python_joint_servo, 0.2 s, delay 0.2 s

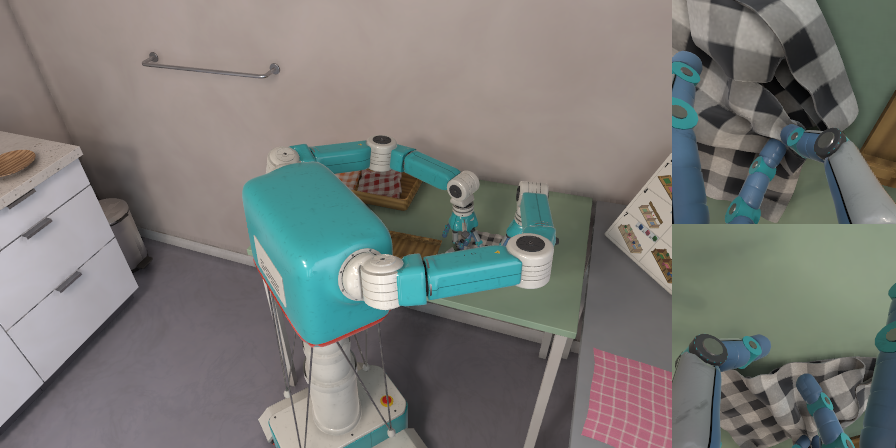R joints 86 44 -78 77 96 -83 -100, 546 -187 67, -3 4 -100, -86 51 5, 31, tips 0 -22 123, 92 0 112, 0 23 123, -92 0 112. L joints 85 14 -72 73 81 -84 85, 472 -44 36, 3 -7 -100, -98 -17 -2, 0, tips 0 6 123, 76 0 122, 0 -7 124, -75 0 122. Torso joints 372. Base. Camera -340 -948 1095, 31 72 -62, 88 -46 -9
right.servo_j([1.497, 0.776, -1.362, 1.340, 1.672, -1.456, -1.751])
right.gripper.move(0.031)
right.move_thumb(0.000, -0.022, 0.123)
right.move_index(0.092, 0.000, 0.112)
right.move_middle(0.000, 0.023, 0.123)
right.move_ring(-0.092, 0.000, 0.112)
left.servo_j([1.492, 0.251, -1.259, 1.279, 1.417, -1.469, 1.478])
left.gripper.move(0.000)
left.move_thumb(0.000, 0.006, 0.123)
left.move_index(0.076, 0.000, 0.122)
left.move_middle(0.000, -0.007, 0.124)
left.move_ring(-0.075, 0.000, 0.122)
torso.move(0.372)
base.move(0.000, 0.000, 0.000)

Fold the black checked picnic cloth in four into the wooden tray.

right.servo_j([1.490, 0.767, -1.357, 1.335, 1.678, -1.453, -1.626])
right.gripper.move(0.032)
right.move_index(0.096, 0.000, 0.109)
right.move_ring(-0.096, 0.000, 0.108)
left.servo_j([1.492, 0.251, -1.259, 1.278, 1.418, -1.469, 1.477])
left.move_thumb(0.000, -0.017, 0.107)
left.move_index(0.075, 0.000, 0.122)
left.move_middle(0.000, 0.025, 0.097)
